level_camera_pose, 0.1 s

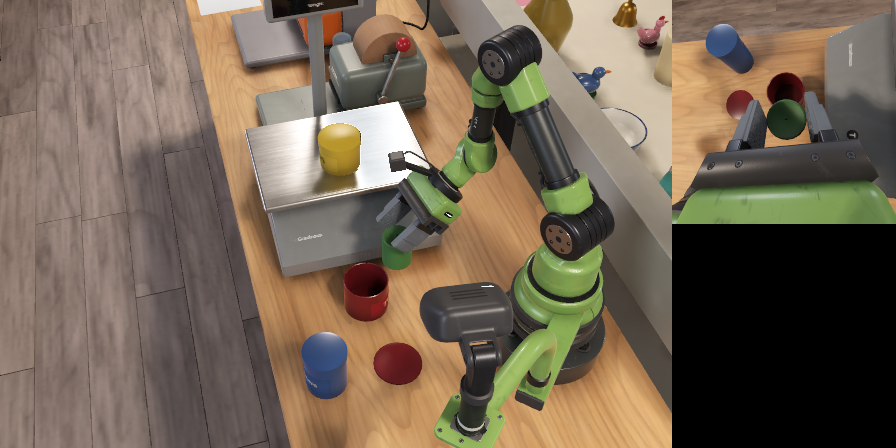R 66 933 844, -70 65 -29, -38 0 92, 48. Camera 1093, -2 73 68, 100 3 0
R517733461430565471462500592048

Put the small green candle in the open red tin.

R505733455429565472463500593038
